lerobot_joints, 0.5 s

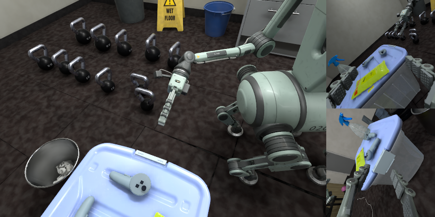R joints 13 2 -21 85 -121 54 14, 587 103 468, 38 83 -41, 9 -47 -88, 57. L joints -29 33 48 83 124 -82 62, 376 506 556, 76 -63 -16, -63 -65 -43, 116. Torso joints 125. Camera 546 476 967, 6 -65 -76, -100 -2 -6
{"right_j1.pos": 13.3, "right_j2.pos": 1.9, "right_j3.pos": -21.0, "right_j4.pos": 85.2, "right_j5.pos": -120.5, "right_j6.pos": 53.7, "right_j7.pos": 13.5, "right_grip.pos": 50, "left_j1.pos": -29.1, "left_j2.pos": 33.4, "left_j3.pos": 47.9, "left_j4.pos": 83.2, "left_j5.pos": 124.4, "left_j6.pos": -82.2, "left_j7.pos": 62.1, "left_grip.pos": 100, "t1.pos": 125.2}

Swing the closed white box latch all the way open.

{"right_j1.pos": 20.0, "right_j2.pos": -3.2, "right_j3.pos": -24.4, "right_j4.pos": 72.4, "right_j5.pos": -122.0, "right_j6.pos": 52.1, "right_j7.pos": 26.7, "right_grip.pos": 50, "left_j1.pos": -29.1, "left_j2.pos": 33.4, "left_j3.pos": 47.9, "left_j4.pos": 83.1, "left_j5.pos": 124.4, "left_j6.pos": -82.3, "left_j7.pos": 62.1, "left_grip.pos": 100, "t1.pos": 125.1}
